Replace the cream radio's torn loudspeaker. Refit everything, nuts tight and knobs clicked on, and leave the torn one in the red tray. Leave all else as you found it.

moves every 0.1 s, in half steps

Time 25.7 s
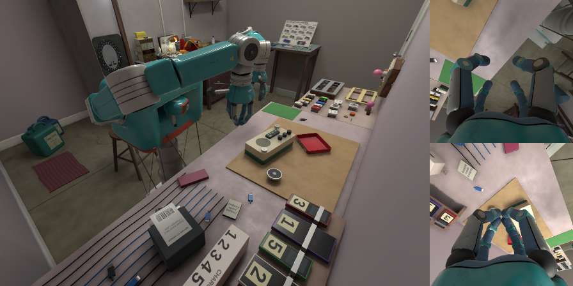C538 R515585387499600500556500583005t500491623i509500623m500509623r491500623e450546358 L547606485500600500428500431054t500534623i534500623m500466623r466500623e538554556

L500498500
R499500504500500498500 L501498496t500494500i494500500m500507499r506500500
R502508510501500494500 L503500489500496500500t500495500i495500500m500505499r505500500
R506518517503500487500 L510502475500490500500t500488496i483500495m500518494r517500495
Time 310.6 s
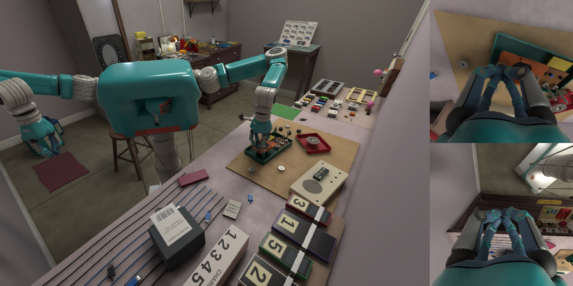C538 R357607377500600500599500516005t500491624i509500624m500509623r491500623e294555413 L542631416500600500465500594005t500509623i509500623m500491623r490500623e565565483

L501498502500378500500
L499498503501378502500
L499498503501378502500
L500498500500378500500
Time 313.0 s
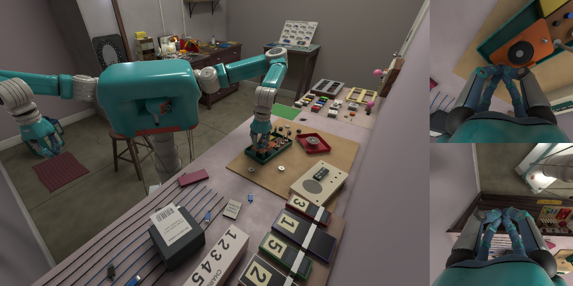C538 R357607377500600500599500516005t500491624i509500624m500509623r491500623e294555413 L542631416500600500563500578005t500509623i509500623m500490623r490500623e565566483

hold
hold
L500508500e500494500
L500518500500508500500
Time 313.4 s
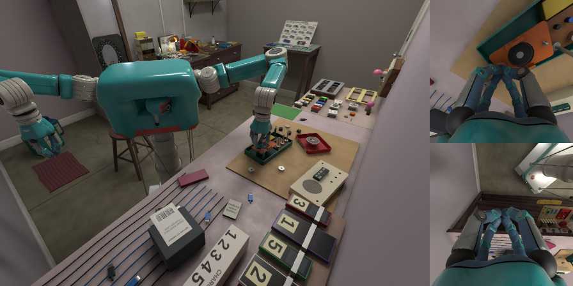C538 R357607377500600500599500516005t500491624i509500624m500509623r491500623e294555413 L542632416500600500561500579005t500509623i509500623m500490623r490500623e565565483

L498512501500550500500
L498512501500596500500
L500510500500618500500i501500500
L500510500500622500500r501500500
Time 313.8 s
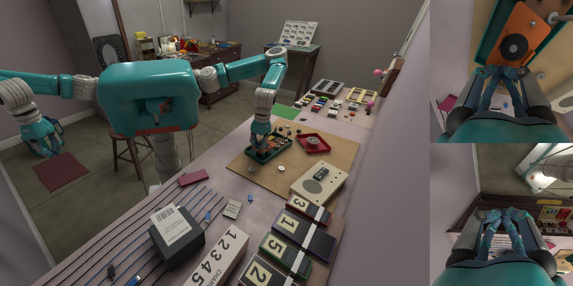C538 R357607378500600500599500516005t500491624i509500624m500509623r491500623e294555413 L542633416501600500590499543005t500509623i509500623m500491623r490500623e565565483

L500510500500622500500m500501500
L498510501500624500500
L499510503500624500500
L499510503502624499500
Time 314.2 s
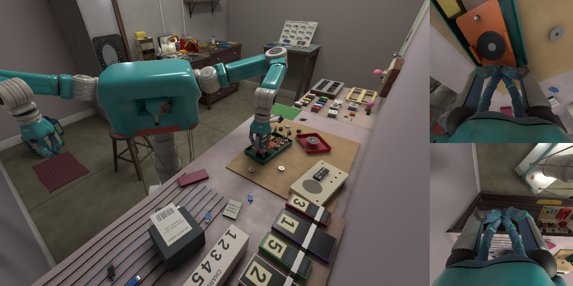C538 R357607378500600500599500516005t500491624i509500624m500509623r491500623e294555413 L542633416501600499585499447005t500509623i509500623m500491623r491500623e565566483

L499510503502622499500
L499510503502622499500
L499510503500624500500
L501510502502624499500
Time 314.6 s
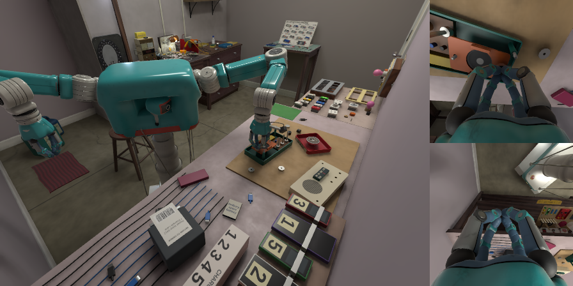C538 R357607378500600500599500516005t500491624i509500624m500509623r491500623e294555413 L541633416501600499511499401005t500509623i509500623m500491623r491500623e565566483

L501510502502624499500e500500496
L501510502502624499500m500500501e500500496
L501510502500622500500e499498498
L501510502502622499500
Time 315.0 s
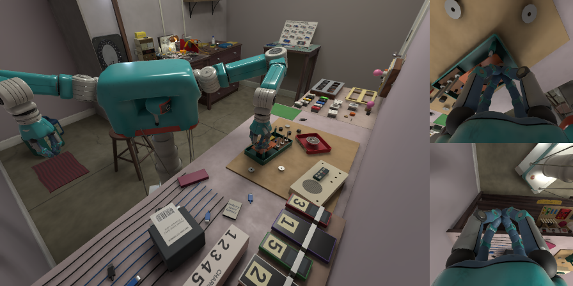C538 R357607378500600500599500516005t500491624i509500624m500509623r491500623e294555413 L541633416501600499429500429004t500509623i509500623m500491623r491500623e565565483

L501512502502624499500
L501512502500624500500
L501512502500624500500
L501512502502622499500
